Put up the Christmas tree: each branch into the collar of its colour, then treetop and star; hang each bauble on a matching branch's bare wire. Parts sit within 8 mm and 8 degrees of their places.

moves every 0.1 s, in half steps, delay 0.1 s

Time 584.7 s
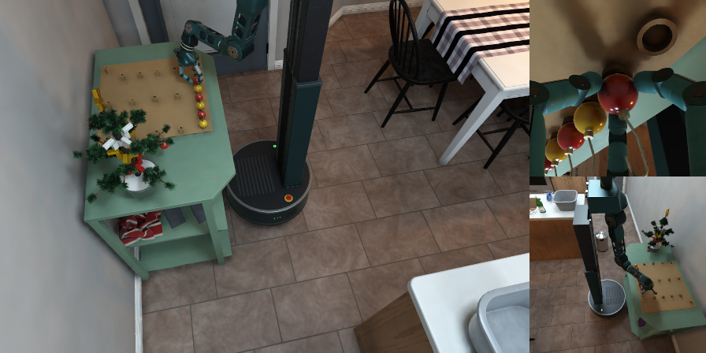C558 R423798571517598486594489531034t500475652i522512652m477513652e481731544

R506502502496492538500
R508502502498494536500
R506502500498494536500
R506502500496492538500
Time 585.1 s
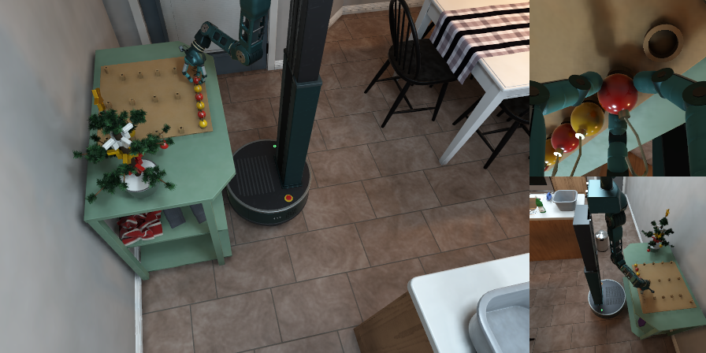C558 R424798571489598484592516536034t500475652i522512652m477513652e490732538

R506502502496492538500
R506504502498492536500
R504506500498492534500
R504504500498494532500
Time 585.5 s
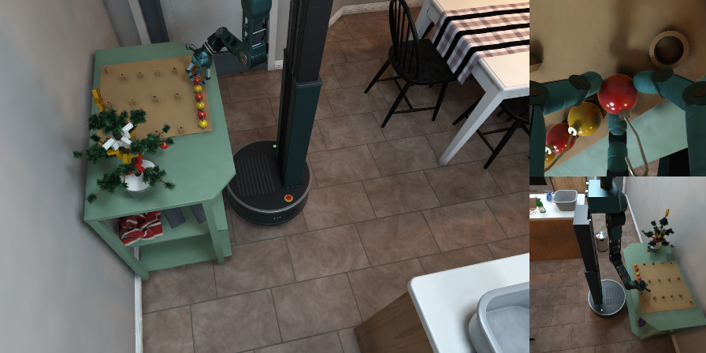C558 R424798571463591480581542541034t500475652i522512652m477513652e493733536

R504504502499494524500
R502504502499496516500t500504499i495497498m505497498
R500502500498498508500t500501500i498499500m502499500
Rt500499500i501500500m499500500
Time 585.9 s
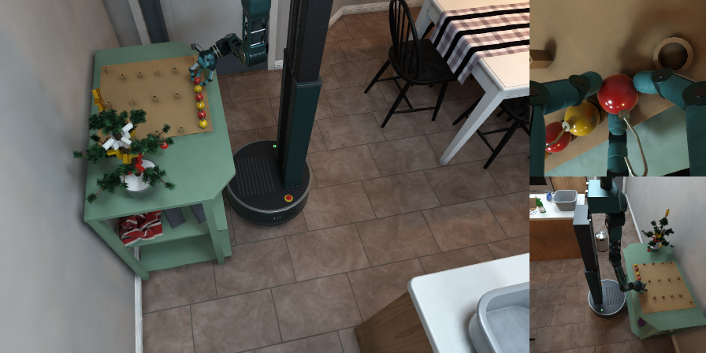C558 R424799571447582478570557543034t500475652i522512652m478513652e493733538

Ri501501500m499501500
Rt500498500i502501500m498501500
Rt500498500i502501500m498501500
Rt500497500i502501500m498501500
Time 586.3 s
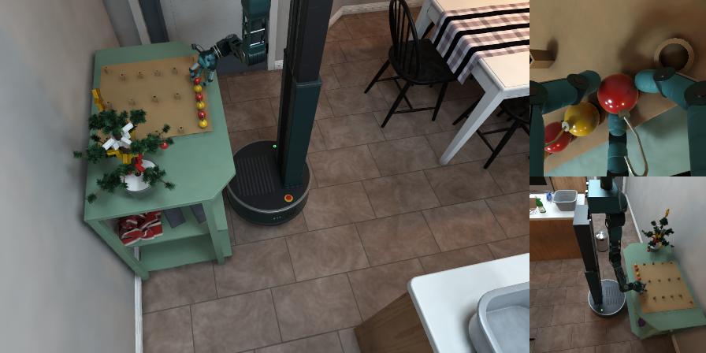C558 R424799571446581477569558543037t500473652i523513652m476514652e492733538

Ri502501500
Rt500498500i502501500m499501500
Rt500498500
Rm499501500
R500500500500502494500
R498500500497504484500
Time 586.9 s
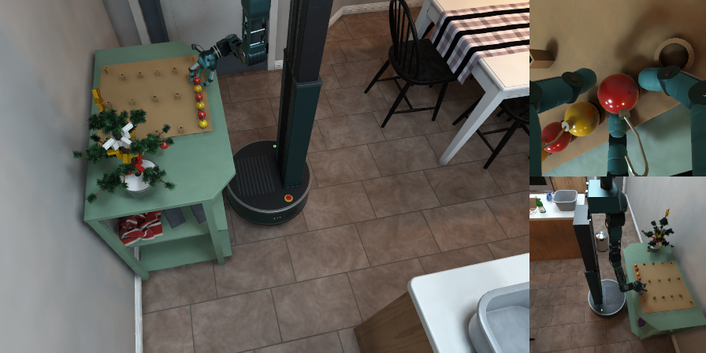C558 R424799571446581477569558543044t500469652i526515652m474515652e492733538

R498498500495506476500
R496496500494508472500i501500500
R494498500494510468500
R494498500492510466500
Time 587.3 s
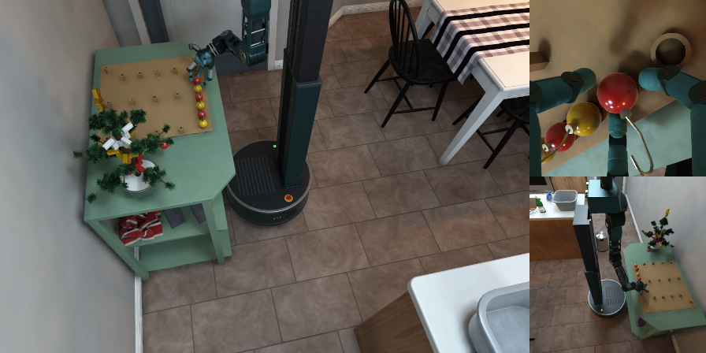C558 R424799571459588476579547538045t500469652i526515652m473515652e492733538

R496498500492508466500
R496498500492508466500
R494500502494510466500
R494500502494510466500
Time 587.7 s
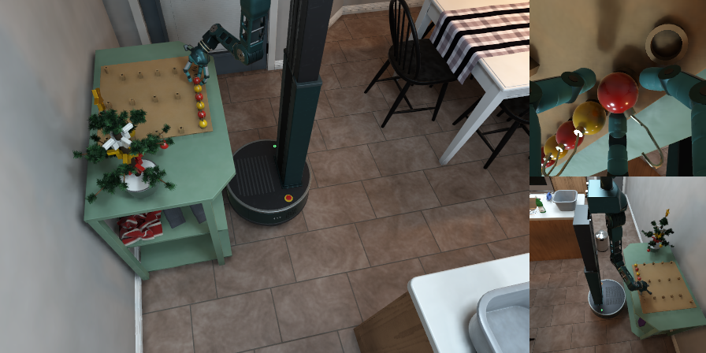C558 R424799571481594473591527530045t500469652i527516652m473515652e489732541

R496500500492510466500
R494498500492510466500
R494500500492508466500
R494500502494508466500
